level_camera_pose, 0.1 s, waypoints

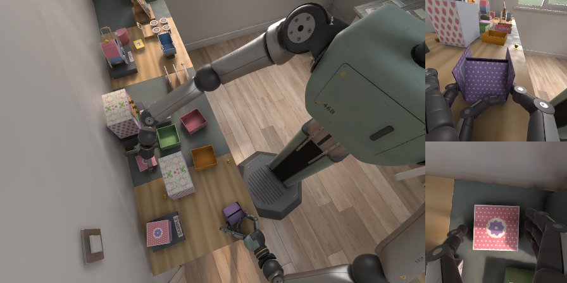R -353 962 306, -33 93 -16, -52 -4 85, 105, tips 0 -63 145, 23 60 147, 0 60 147, -23 60 147. L 120 966 30, -44 35 83, 88 -1 48, 74, tips 0 29 144, 23 -99 132, 0 -63 146, -23 5 135. Base. Camera 1003, -1 92 39, 100 1 0
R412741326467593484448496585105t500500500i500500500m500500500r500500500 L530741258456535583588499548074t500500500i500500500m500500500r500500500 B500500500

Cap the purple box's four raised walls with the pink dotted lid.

R411744326466593484447495584106t500499501 L530741258456534583588501547059t500482494i500501500m500526502r500498501
